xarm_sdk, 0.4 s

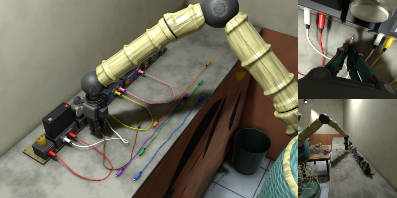R 826 -124 1063, 5 -1 -100, -18 -98 0, 9. Base. Camera 286 649 2053, 28 -68 -67, -92 -39 0
arm.set_servo_cartesian([826.3, -123.7, 1063.0, -179.9, -2.9, -10.1])
arm.set_gripper_position(72)
base.move(0.0, 0.0, 0.0)

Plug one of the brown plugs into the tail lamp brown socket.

arm.set_servo_cartesian([828.5, -124.2, 1063.1, -179.8, -3.0, -10.1])
arm.set_gripper_position(2)
